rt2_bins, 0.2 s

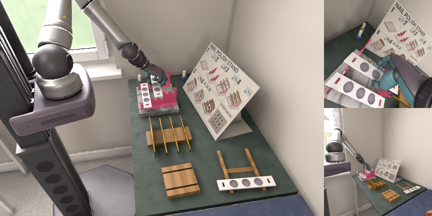R 466 157 877, 0 1 -100, 98 -21 0, 35, tips 16 21 124, 23 71 126, 6 71 125, -10 43 56, -22 42 51. Base. Camera 156 -725 1544, 27 70 -67, 93 -38 -3

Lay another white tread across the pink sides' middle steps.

0 128 128 125 128 128 128 201 128 128 128 128 128 128 128 128 128 128 128 128 128 128 128 128 128 128
